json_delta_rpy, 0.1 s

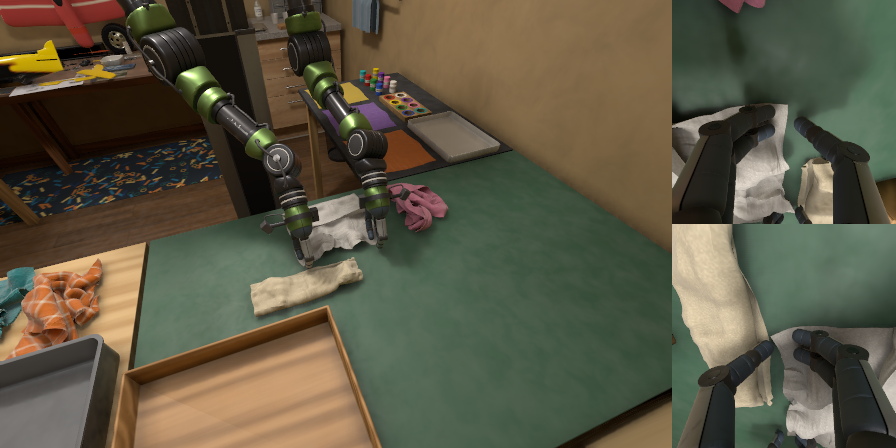R 608 75 20, 17 0 -99, -98 -2 -17, 20, tips 0 -20 146, 12 18 146, -12 17 146. L 610 265 20, 18 0 -98, 97 -15 17, 20, tips 0 20 146, 12 -18 146, -12 -17 146. Base. Camera 1090 9 600, -68 21 -70, 33 94 -4

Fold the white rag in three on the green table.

{"right": {"position": {"x": -0.9, "y": -2.2, "z": 0.0}, "grip": 0.17}, "left": {"position": {"x": -0.1, "y": 2.0, "z": 0.0}, "grip": 0.17}}
